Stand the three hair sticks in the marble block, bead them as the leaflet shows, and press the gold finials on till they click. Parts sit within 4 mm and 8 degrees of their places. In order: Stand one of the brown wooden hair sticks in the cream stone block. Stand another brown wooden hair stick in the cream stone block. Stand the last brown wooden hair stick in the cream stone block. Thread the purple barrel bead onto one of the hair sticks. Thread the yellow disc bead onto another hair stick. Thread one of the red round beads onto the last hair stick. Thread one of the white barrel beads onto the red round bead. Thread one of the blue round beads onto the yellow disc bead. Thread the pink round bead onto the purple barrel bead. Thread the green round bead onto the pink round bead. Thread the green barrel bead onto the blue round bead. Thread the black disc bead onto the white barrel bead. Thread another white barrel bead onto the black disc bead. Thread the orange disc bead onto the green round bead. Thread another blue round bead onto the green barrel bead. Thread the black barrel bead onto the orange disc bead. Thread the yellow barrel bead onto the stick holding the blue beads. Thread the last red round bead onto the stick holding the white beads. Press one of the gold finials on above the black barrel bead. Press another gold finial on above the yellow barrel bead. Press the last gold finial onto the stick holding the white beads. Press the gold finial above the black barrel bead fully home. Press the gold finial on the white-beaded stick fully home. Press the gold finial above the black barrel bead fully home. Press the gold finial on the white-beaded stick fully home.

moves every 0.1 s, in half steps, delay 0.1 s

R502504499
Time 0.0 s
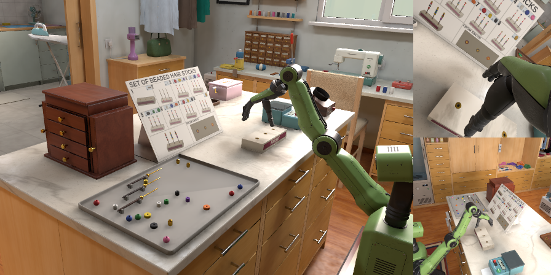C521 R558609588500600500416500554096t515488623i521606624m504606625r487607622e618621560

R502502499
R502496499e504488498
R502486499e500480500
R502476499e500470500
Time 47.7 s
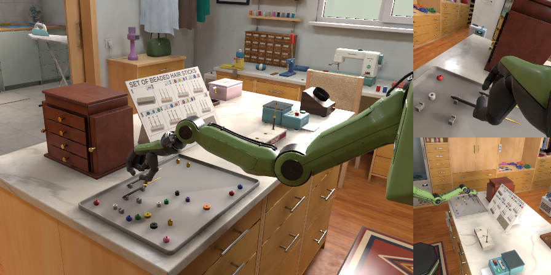C521 R458624486469593482419484557008t518531606i518563608m507543574r490540566e561595457

R500544500
R498546500500500500500
R500542500
R500532500
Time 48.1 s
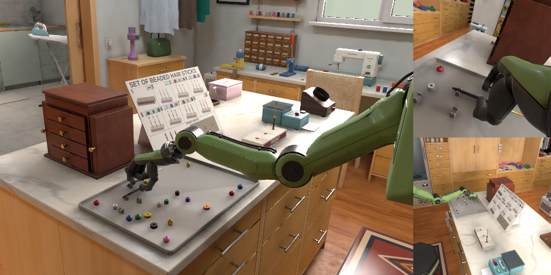C521 R458633486469594483419484557008t518531606i518563608m507543574r490540566e562596457

R500520502
R500508502500500500500
hold
hold
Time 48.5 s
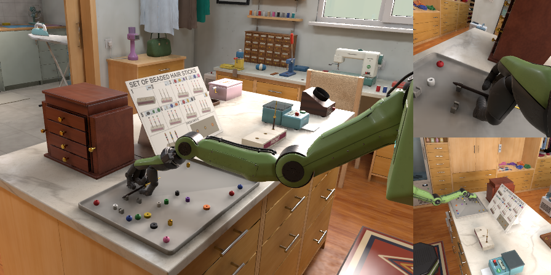C521 R458634486469594483419484557007t518531606i518563608m507543574r490540566e562596457

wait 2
Rt500505500i501495500
hold
Ri501495500
Ri500495500
Ri500495500
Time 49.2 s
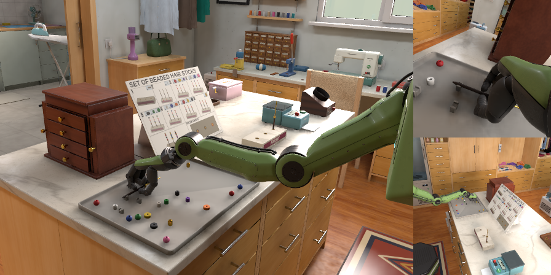C521 R458635486470594483419484557000t518535606i519558608m507543574r490540566e562596457

Rt500501500i500495499
Rt500502500i501495499
R500502500t500500499i500499499
Rt500502498i500497498m500500498r500500498
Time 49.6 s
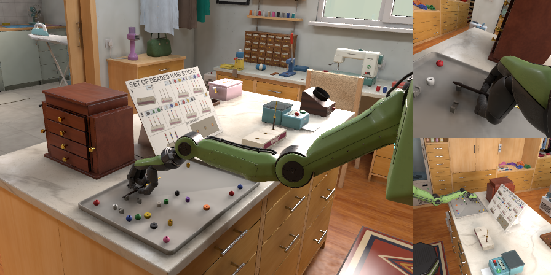C521 R458635486469594483419484557000t518536607i519554608m507543574r490540566e562596457

Rm500500497r500500497
Rt500504498i501496498m500500497
Rt500503499m500500497r500500497
Rm500500497r500500497
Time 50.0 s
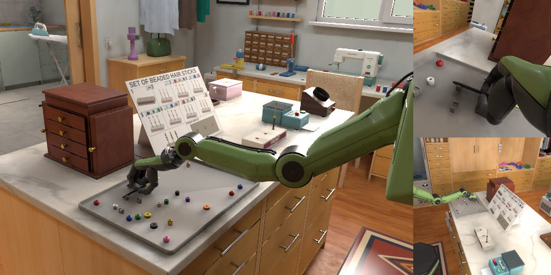C521 R458635486470594483419484557000t518536605i519553608m507543571r490540563e562596457

Rm500500497
Rm500500497r500500497
R500494500m500500497r500501498
R500478500
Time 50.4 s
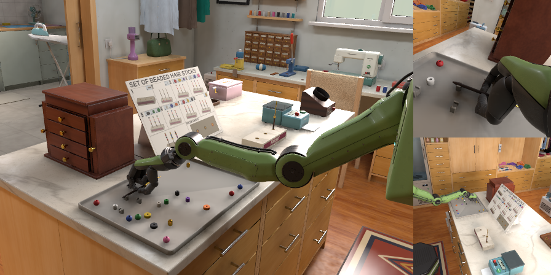C521 R458635486470594483419484557000t518536605i519553608m507544567r490540559e562596457

R500464500
R500456500m500501499r500501499
R506456510506498504500
R516456524512500512500
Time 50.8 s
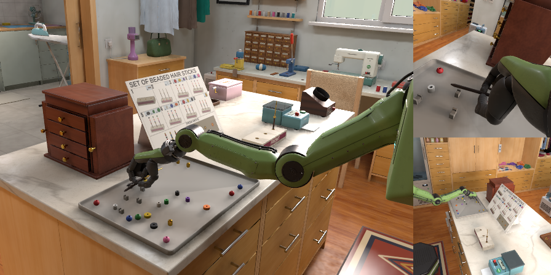C521 R458627487469594483419484557000t517536605i519553607m507544565r490542558e562596457

R534462546520502516500
R551470568524504516500
R561480582528506512500
R565486585528506508500
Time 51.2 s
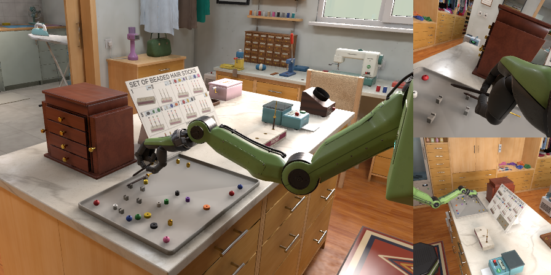C521 R466619498459591498423467555000t517536605i519553607m507545565r490542558e571605460

R569488585528506506500
R569490583530506504500
R571492581530506500500
R573490581530506498500
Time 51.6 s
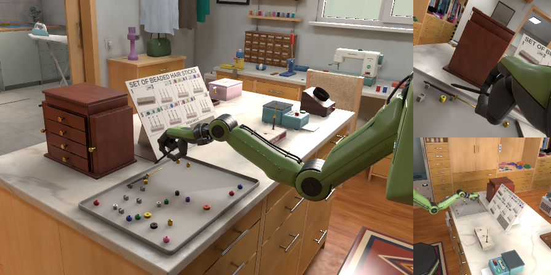C521 R479616516456588519427453549000t517536605i519553607m507545565r490542558e583611468

R575490579532504496500
R575492579532504494500
R575490577534504492500
R575490577534504490500t501503499i500497499
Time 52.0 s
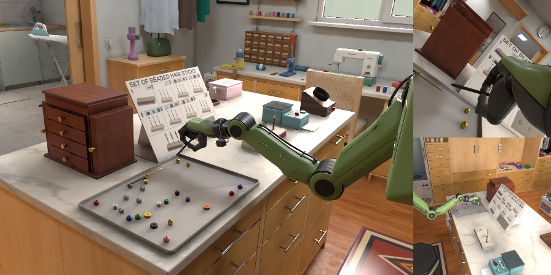C521 R495613534460583540427445540000t517536605i519553607m507545565r490542558e596613477

R577492575532504488500
R577490575532502486500
R577488575534502484500
R579488575534502482500
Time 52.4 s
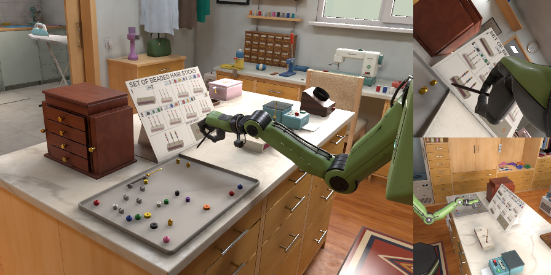C521 R511610551468574560422444528000t518537606i519553608m507545565r490542558e610612487

R579490573532502480500
R579490571532502480500
R577490571530502478500
R579490571530502476500
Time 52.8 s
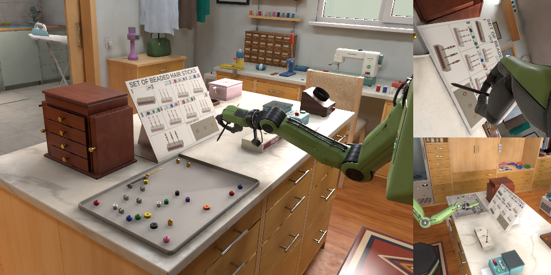C521 R528607567478561576415450516000t518537606i519553608m507545565r490542558e625606496

R579490569528502474500
R579492569528502472500
R579494569526502470500
R581494569524502470500
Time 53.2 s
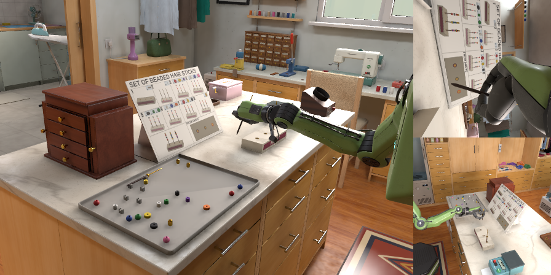C521 R545604582490548587407465508000t518537606i519553608m507545565r490542558e637597504

R581498565522502470500
R579506561520502470500
R566514551516500476500
R548518536510498482500
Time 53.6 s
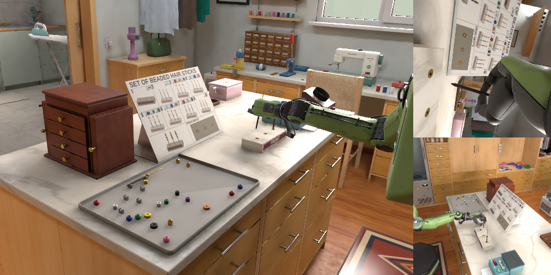C521 R562603596500534594401485505000t518537606i519553608m507545565r490542558e646588508

R530518518506498488500
R512512506
hold
hold
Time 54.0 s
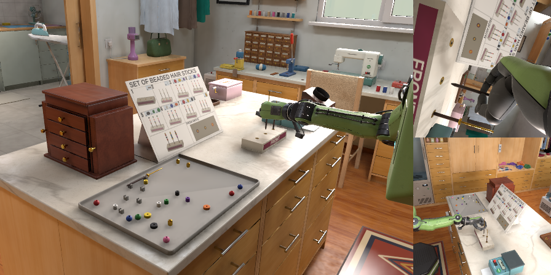C521 R567606600501531595400491504000t518537606i519553608m507545565r490542558e648587508

hold
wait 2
R500502496
hold
hold
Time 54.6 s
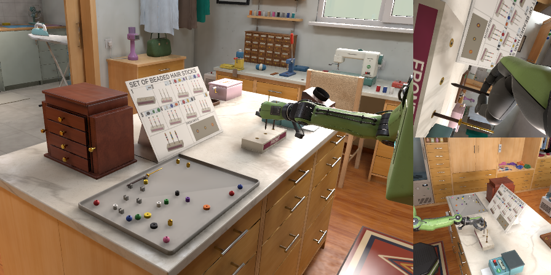C521 R567606600501531595400491504000t518537606i519553608m507545565r490542558e648587508

hold
R502510500500498502500
R504516500498496502500
R504522498
R502520498500496500500
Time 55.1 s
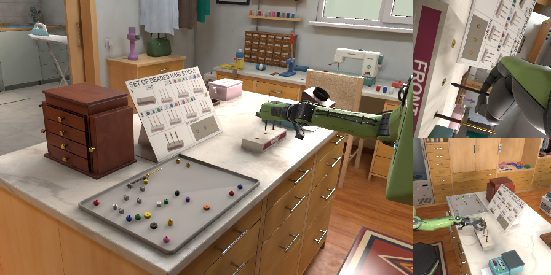C521 R567608600499531595400490502000t518537606i519553608m507545565r490542558e648587508

R500520498
R502518498500498500500
R502512498
hold
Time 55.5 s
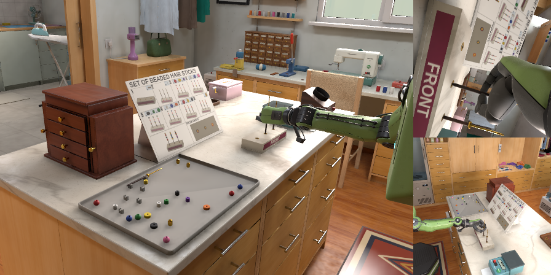C521 R568611600497532595400491501000t518537606i519553608m507545565r490542558e648589507

hold
hold
R500516498500496500500
R500532498
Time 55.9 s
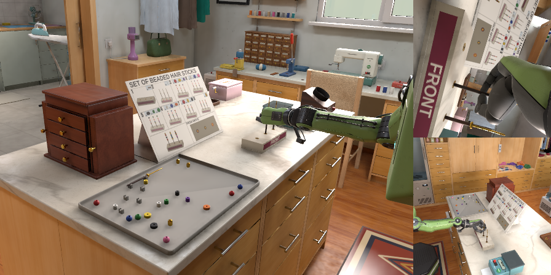C521 R567612600496532595400490499000t518537606i519553608m507545565r490542558e648589507

R500538500500496500500
R500532500500496500500
R500520500
R500510498
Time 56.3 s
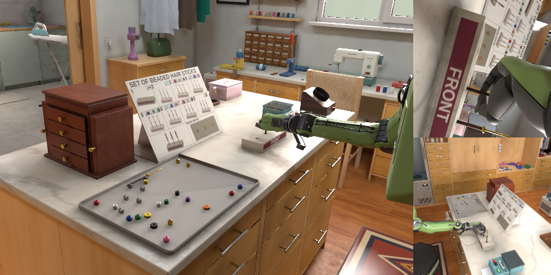C521 R567618600494531595401490497000t518537606i519553608m507545565r490542558e646592505

hold
hold
R500500498t500502500i500498499
Rt499500500i500499500
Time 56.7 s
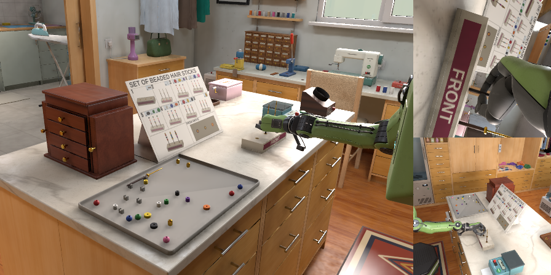C521 R567618600494532595401490497000t518536606i519553608m507545565r490542558e646592505

R500498500t500498500i500502500
R502498498t501497500i500503500
R502498486500492500500t501496501i500504499
R504500474500486500500t500494500i499509499m500499502r500499502
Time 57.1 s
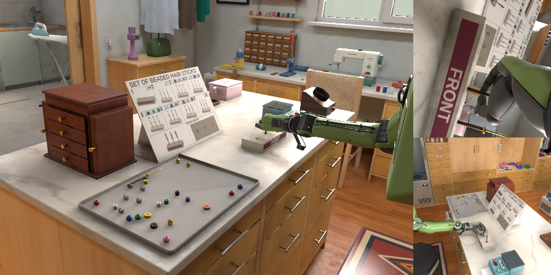C521 R567618599492531595401490495002t518533606i519556608m507545565r490542558e648591506

R506496470500480500500t500497500m500499505r500499505
R506492470500476500500i499505500m500500506r500499506
R506486474500476500500m499500506r500499505
R506484478500476500500m499500504r500499504
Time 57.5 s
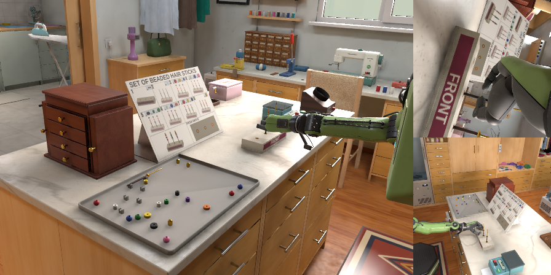C521 R568616593478531592403490480008t518530606i518563607m507544571r490541564e656584507

R504482484500476500500
R504482486500476500500t499500500m500500502
R504480488500476500500
R502480488500476500500
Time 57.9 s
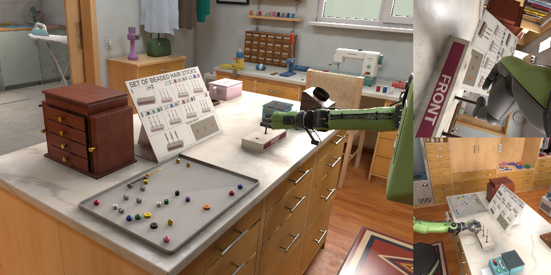C521 R568611589462531587408491463008t517531606i518564608m506543574r490540566e660576510

R494478486498480504500
R480478480496484508500
R458484470490494518500
R440492459484500526500
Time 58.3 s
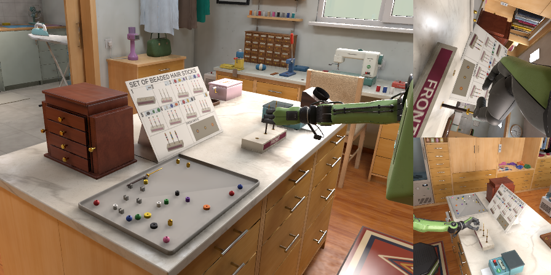C521 R564607585451531581413483453008t517531606i518564608m506543574r490540566e660573511

R430502453478504530500
R430504455476506530500
R432508455476508530500
R432508455474508528500
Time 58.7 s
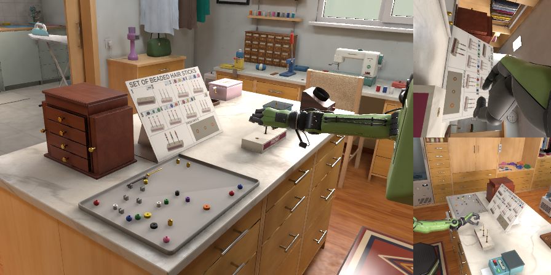C521 R550607575447534578418458462008t517531606i518564608m506543574r490540566e654588506

R430510455472508526500
R430510455472508526500
R430510455472508524500
R428510455470508522500
